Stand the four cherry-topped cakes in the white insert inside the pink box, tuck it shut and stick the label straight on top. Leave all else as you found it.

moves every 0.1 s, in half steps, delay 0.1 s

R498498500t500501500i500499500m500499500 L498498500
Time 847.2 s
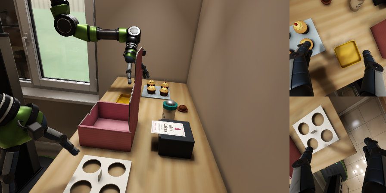C525 R451579311533594490453506412126t500425646i512574647m488574647e361517359 L494571457536590474445498416126t500575645i512426647m488426647e397515480

R502498504500504500500t500509500i500491500m500491500
R510498508500512500500t500512500i500488500m500488500
R520498514502524502500t500511499i500489499m500489499
R526496518502534504500t500510499i500490499m500490499
R530496520502540504500t500511500i500489500m500489500
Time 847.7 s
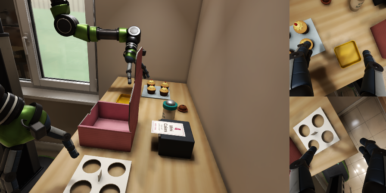C525 R453578312531594487446507416105t500438646i512560647m488560647e361517361 L494571457536590474445498416126t500575645i512426647m488426647e397515480

R526496520502542502500t500512500i500488500m500488500
R520498516502542502500t500512500i500488500m500488500
R512498510502542504500t500512500i500488500m500488500
R508498506502544504500t500512500i500488500m500488500
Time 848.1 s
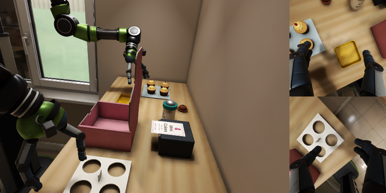C525 R458578315525595482426506432077t500452645i512546646m488546646e360517363 L494571457536590474445498416126t500575645i512426647m488426647e397515480

R506498506502544504500t500512500i500488500m500488500
R508498506502544504500t500512500i500488500m500488500
R512498510502542504500t500512500i500488500m500488500
R522494516502542504500t500512500i500488500m500488500
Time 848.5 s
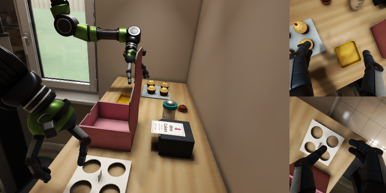C525 R459578316515596477410504457045t500469646i512530647m488530647e360518364 L494571457536590474445498416126t500575645i512426647m488426647e397515480

R534492522502544504500i500492500m500492500
R550490530502544504500t500508498i500494499m500494499
R560492536500544502500t500503500i500497500m500497500
R562498540502542502500t500507498i500495499m500495499
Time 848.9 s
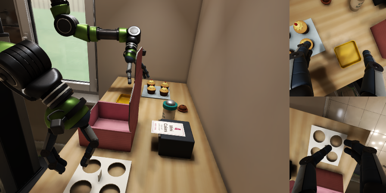C525 R465577320507597476402502478027t500478645i512522646m488522646e366517363 L493571457536590474445498416126t500575645i512426647m488426647e397515480

R556504536502542502500t500516494i500487496m500487496
R542510526502536502500t500503499i500497499m500497499
R526514516502528502500t500508497i500492498m500492498
R512514508500518502500t500491504i500505503m500505503
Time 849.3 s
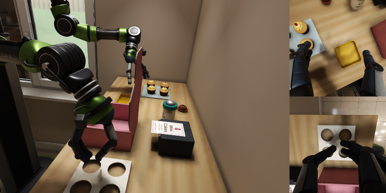C525 R475578325500597475400500502010t500487642i512514644m488514644e375514363 L494571457536590474445497416126t500575645i512426647m488426647e397515480

Ri500505502m500505502
hold
hold
hold
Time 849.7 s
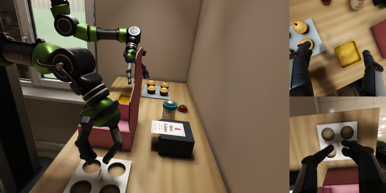C525 R476580326498597475400500508021t500480645i512519646m488519646e376514363 L494571457536590474445497416126t500575645i512426647m488426647e397515480

hold
hold
hold
R494498500
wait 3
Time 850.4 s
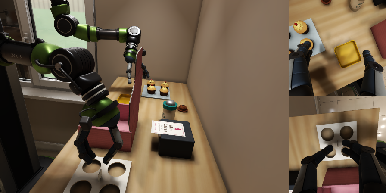C525 R475580326498597475400500508022t500480645i512519646m488519646e376514363 L494571457536590474445497416126t500575645i512426647m488426647e397515480

R498502500
R498516502
R500534504
R498552506
R500560504
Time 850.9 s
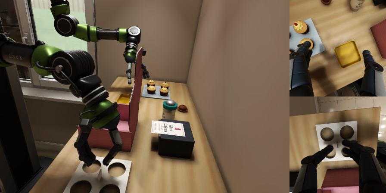C525 R475584326498597475400500508022t500480645i512519646m488519646e377514363 L494571457536590474445497416126t500575645i512426647m488426647e397515480

R498554502
R498542500
R496524500502500498500
hold
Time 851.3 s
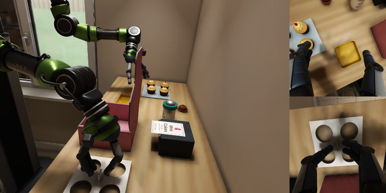C525 R475593327498597476400499508022t500480645i512519646m488519646e379513362 L494571457536590474445497416126t500575645i512426647m488426647e397515480

R498502500
Rt500504500i500496500m500496500
Rt500505500
Rt500505500i500496500m500496500
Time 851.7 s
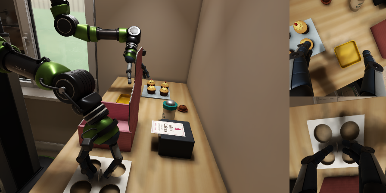C525 R475594327498597476400500508017t500483645i512517646m488517646e379513362 L494571457536590474445497416126t500575645i512426647m488426647e397515480

Rt500505500i500496500m500496500
Rt500505500i500496500m500496500
Rt500505500i500496500m500496500
Rt500505500i500495500m500495500
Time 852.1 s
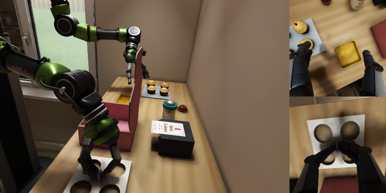C525 R476594327498597476400500508006t500489645i512512646m488512646e379513362 L494571457536590474445497416126t500575645i512426647m488426647e397515480

Rt500505500i500495500m500495500
Rt500505500i500495500m500495500
Rt500501500i500499500m500499500
Rt500503498i500498499m500498499
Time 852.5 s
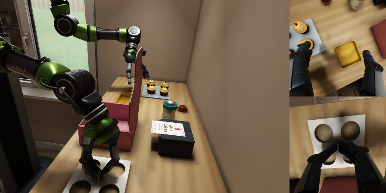C525 R476594327498597476400500508000t500493645i512509646m488509646e379513362 L494571457536590474445497416126t500575645i512426647m488426647e397515480

Rt500507496i500495497m500495497
Rt500509496i500493497m500493497
Ri500494497
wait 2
R498478500 L516490514496504496500
R496456502498498500500 L534480530492506490500
R492434506498488500500 L558466548488510484500
R484424512500476500500 L568460556486514482500
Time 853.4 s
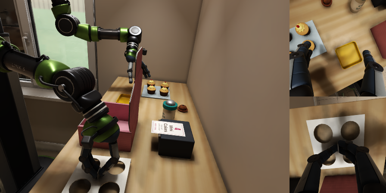C525 R475588327499597476400500506000t500493645i512509646m488509646e376514363 L499568461539587469442497418126t500575645i512426647m488426647e401514482

R470418522500466500500 L566462554486514482500
R454416532500460500500 L550470542488510486500
R440424544500456500500 L528482524
R430436552500454500500 L510490510498502496500
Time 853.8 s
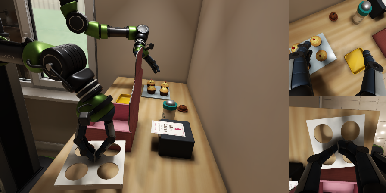C525 R470575331504597476401500487000t500493645i512509646m488509646e365517366 L508563468544581461437496422126t500575645i512426647m488426647e411510486

R424454560500454500500 L500494502
R422468568500454502500
R420478576502454502500
R418482582502454502500
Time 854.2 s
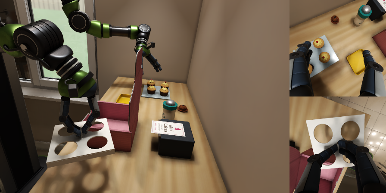C525 R458568342510597477408500460000t500493645i512509646m488509646e351518370 L509563469544580460436497423126t500575645i512426647m488426647e411510487

R418482584502456500500
R420478582500458500500
R434480568500466500500
R450484550500474502500
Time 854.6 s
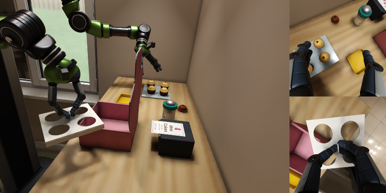C525 R445564356516597480422500438000t500493645i512509646m488509646e336517373 L509563469544580460437497423126t500575645i512426647m488426647e411509487

R472490528502484502500
hold
R496498502
hold
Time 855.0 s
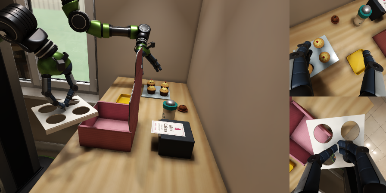C525 R440563361517597483428500431000t500493645i512509646m488509646e333517373 L509563469544580460437497423126t500575645i512426647m488426647e412509487

hold
hold
hold
hold
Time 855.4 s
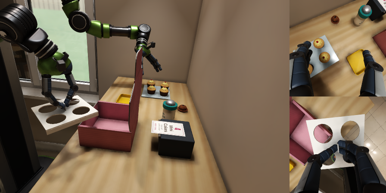C525 R440563361516597483428500431000t500493645i512509646m488509646e333517373 L509563469544580460437497423126t500575645i512426647m488426647e411509487

L496498498
hold
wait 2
B501499500
B505493500
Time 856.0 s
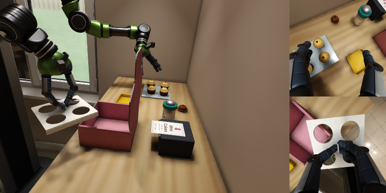C525 R440563361516597483428500431000t500493645i512509646m488509646e333517373 L509563469544580460437497423126t500575645i512426647m488426647e411510486

L498498500 B513482500
B522470501
L502498488 B530460501
B534454500
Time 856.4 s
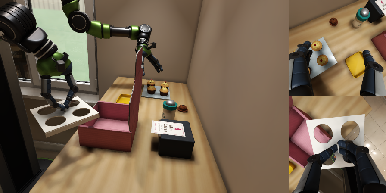C525 R444562353517597482428500431000t500493645i512509646m488509646e339517361 L512562461544580460437496423126t500575645i512426647m488426647e417510474

B535451500
B533454500
B529461501
B521471501
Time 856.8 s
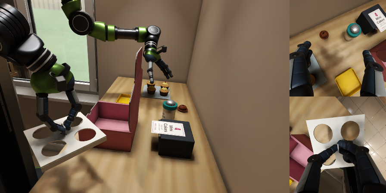C525 R455563328516597483428500431000t500493645i512509646m488509646e348517339 L524563436544581461437497423126t500575645i512426647m488426647e426510453

B512484500
hold
hold
hold
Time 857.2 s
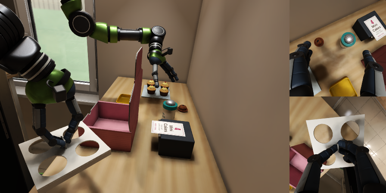C525 R457563323517597483428500431000t500493645i512509646m488509646e350517334 L526562430544580460437497423126t500575645i512426647m488426647e428510448

hold
hold
hold
hold
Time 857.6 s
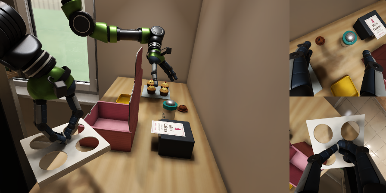C525 R457563323516597483428500431000t500493645i512509646m488509646e351517334 L526563431544580460437497423126t500575645i512426647m488426647e428510448

hold
hold
Rt500507497i500494498m500492497
hold
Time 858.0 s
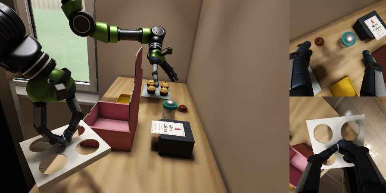C525 R457563323517597483428500431000t500493645i512509646m488509646e350517334 L526562431544580460437497423126t500575645i512426647m488426647e428510448

hold
R502500522500494500500
R504500550500486500500
R506498584500474500500
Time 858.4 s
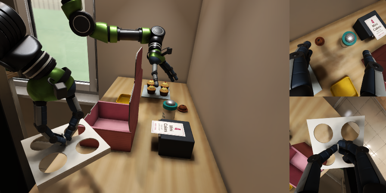C525 R458563326517597483430500428000t500493645i512509646m488508646e350517334 L526563431544580460437497423126t500575645i512426647m488426647e428510448

R506498608500466500500
R506498624502460500500
R504500628502458500500
R510500628502458500500
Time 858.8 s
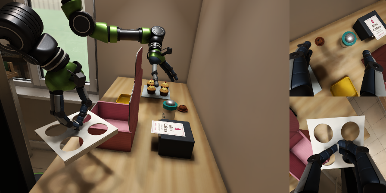C525 R459563346520597487447499415000t500493645i512509646m488508646e353517330 L526563431544580460437497423126t500575645i512426647m488426647e428510448

R518502628502458500500
R532500626502458500500
R542502620502458500500
R548508610502460500500
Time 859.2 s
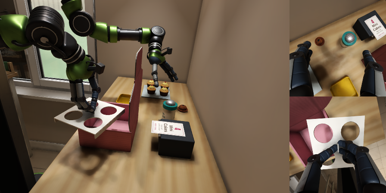C525 R464563368523597492470499405000t500493645i512509646m488508646e364518331 L526563431544580460437497423126t500575645i512426647m488426647e428510448

R548514596502462500500
R536522570502468500500
R524526544502476500500
R510520520
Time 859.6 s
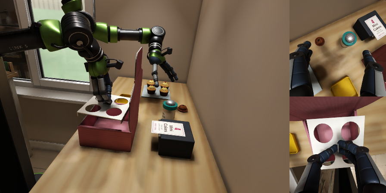C525 R472567382523597497489499401000t500493645i512509646m488508646e376518335 L526563431544580460437497423126t500575645i512426647m488426647e428510448

hold
hold
hold
hold
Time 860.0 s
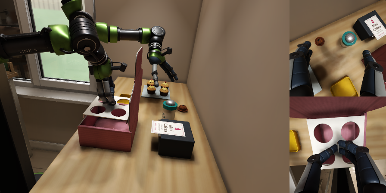C525 R472568383524597498491500400000t500493645i512509646m488508646e377518336 L526563431544580460437497423126t500575645i512426647m488426647e428510448

hold
hold
R498498498
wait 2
R500518498494498500500
R504538500490496500500
R504560500
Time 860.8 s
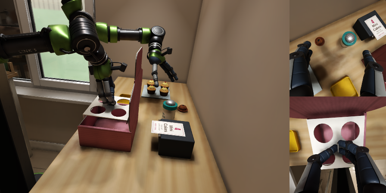C525 R473571383523597496492497400000t500493645i512509646m488508646e378518336 L526563431544580460437497423126t500575645i512426647m488426647e428510448

R502570500496496498500
R498572498498498498500
R496568498
R496560500500500500500
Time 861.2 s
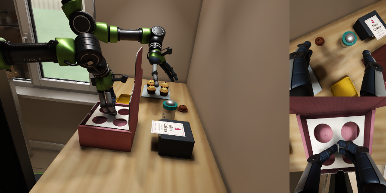C525 R473581383524597494494495400000t500493645i512509646m488508646e379517337 L526563431544580460437497423126t500575645i512426647m488426647e428510448

R498552500
R498544500
R498536498t500505498i500495498m500495498
R496524498t500502499i500498499m500498499
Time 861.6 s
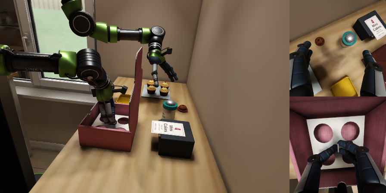C525 R473591383524597494494495400000t500493645i512509646m488508646e380517337 L526563431544580460437497423126t500575645i512426647m488426647e428510448

Rt500499500i500501500m500501500
Rt500498500i500502500m500502500
Rt500497500i500503500m500503500
Rt500496500i500504500m500504500
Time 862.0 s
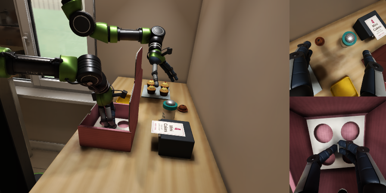C525 R473593383524597494494495400003t500490645i512511647m488510646e381517337 L526563431544580460437497423126t500575645i512426647m488426647e428510448

Rt500491500i500507500m500507500
Rt500492500m500506500
hold
hold
